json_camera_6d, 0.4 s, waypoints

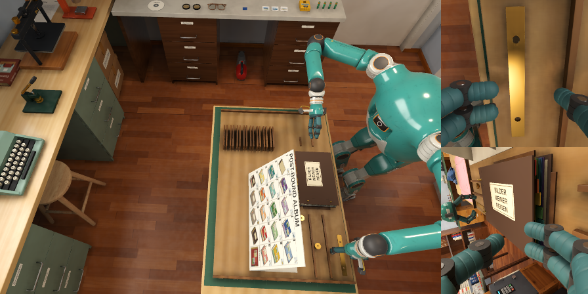R 447 -54 1269, -2 100 4, 3 -4 100, 20, tips 0 -19 145, 12 18 147, -12 18 146. L 505 431 1090, -1 47 88, -99 -12 6, 54, tips 0 49 146, 12 -22 130, -12 -22 130. Base. Camera 2002, 0 -48 -88
{"right": {"position": [0.447, -0.054, 1.269], "rotation": [-0.999, -0.018, 0.028, 0.029, -0.036, 0.999], "gripper": 0.020, "thumb": [0.000, -0.019, 0.145], "index": [0.012, 0.018, 0.147], "middle": [-0.012, 0.018, 0.146]}, "left": {"position": [0.505, 0.431, 1.090], "rotation": [-0.136, 0.874, -0.467, -0.991, -0.123, 0.058], "gripper": 0.054, "thumb": [0.000, 0.049, 0.146], "index": [0.012, -0.022, 0.130], "middle": [-0.012, -0.022, 0.130]}, "base": [0.000, 0.000, 0.000]}

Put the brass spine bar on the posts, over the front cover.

{"right": {"position": [0.447, -0.054, 1.269], "rotation": [-1.000, -0.016, 0.023, 0.024, -0.041, 0.999], "gripper": 0.019, "thumb": [0.000, -0.018, 0.145], "index": [0.012, 0.018, 0.147], "middle": [-0.012, 0.018, 0.147]}, "left": {"position": [0.505, 0.431, 1.090], "rotation": [-0.135, 0.874, -0.467, -0.991, -0.122, 0.058], "gripper": 0.057, "thumb": [0.000, 0.056, 0.146], "index": [0.012, -0.020, 0.130], "middle": [-0.012, -0.020, 0.130]}, "base": [0.000, 0.000, 0.000]}
